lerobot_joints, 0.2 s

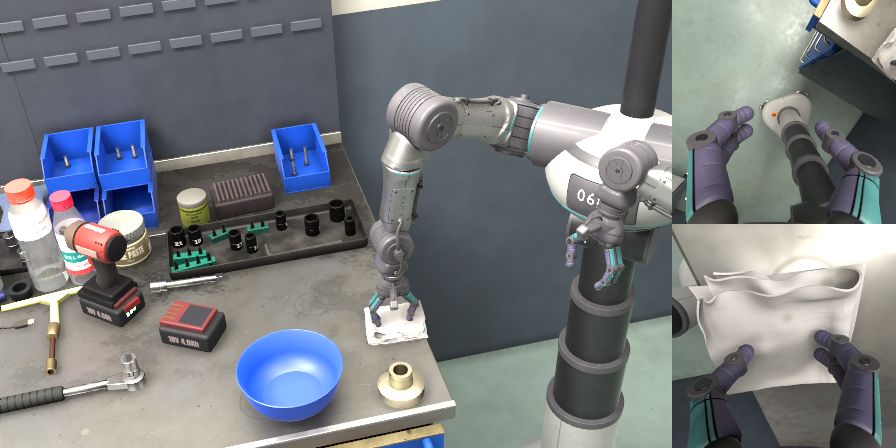R joints 123 16 -14 113 -159 9 -168, 276 -288 13, 0 0 -100, 60 -80 1, 45, tips 0 -28 96, 8 27 97, -8 27 97. L joints 100 26 107 125 95 97 -10, 259 30 232, 23 -13 -97, -35 -94 5, 45, tips 0 29 96, 8 -27 97, -8 -28 97. Torso joints 416. Camera 1176 256 985, -66 -48 -58, -55 83 -7
{"right_j1.pos": 122.8, "right_j2.pos": 16.0, "right_j3.pos": -13.8, "right_j4.pos": 113.2, "right_j5.pos": -159.1, "right_j6.pos": 8.5, "right_j7.pos": -168.5, "right_grip.pos": 54, "right_thumb_x.pos": 0.0, "right_thumb_y.pos": -28.4, "right_thumb_z.pos": 96.1, "right_index_x.pos": 7.6, "right_index_y.pos": 27.5, "right_index_z.pos": 97.3, "right_middle_x.pos": -7.6, "right_middle_y.pos": 27.5, "right_middle_z.pos": 97.1, "left_j1.pos": 100.2, "left_j2.pos": 26.2, "left_j3.pos": 106.6, "left_j4.pos": 124.7, "left_j5.pos": 95.5, "left_j6.pos": 96.5, "left_j7.pos": -10.5, "left_grip.pos": 54, "left_thumb_x.pos": 0.0, "left_thumb_y.pos": 28.9, "left_thumb_z.pos": 95.7, "left_index_x.pos": 7.6, "left_index_y.pos": -27.2, "left_index_z.pos": 96.8, "left_middle_x.pos": -7.6, "left_middle_y.pos": -28.2, "left_middle_z.pos": 96.7, "t1.pos": 415.5}

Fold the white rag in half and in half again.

{"right_j1.pos": 125.0, "right_j2.pos": 14.3, "right_j3.pos": -13.2, "right_j4.pos": 115.6, "right_j5.pos": -161.2, "right_j6.pos": 8.4, "right_j7.pos": -170.7, "right_grip.pos": 58, "right_thumb_x.pos": 0.0, "right_thumb_y.pos": -30.4, "right_thumb_z.pos": 96.6, "right_index_x.pos": 7.6, "right_index_y.pos": 27.8, "right_index_z.pos": 97.6, "right_middle_x.pos": -7.6, "right_middle_y.pos": 28.5, "right_middle_z.pos": 96.1, "left_j1.pos": 100.3, "left_j2.pos": 26.2, "left_j3.pos": 106.6, "left_j4.pos": 124.7, "left_j5.pos": 95.5, "left_j6.pos": 96.5, "left_j7.pos": -10.5, "left_grip.pos": 55, "left_thumb_x.pos": 0.0, "left_thumb_y.pos": 28.9, "left_thumb_z.pos": 95.6, "left_index_x.pos": 7.6, "left_index_y.pos": -27.5, "left_index_z.pos": 96.8, "left_middle_x.pos": -7.6, "left_middle_y.pos": -28.5, "left_middle_z.pos": 96.7, "t1.pos": 415.5}
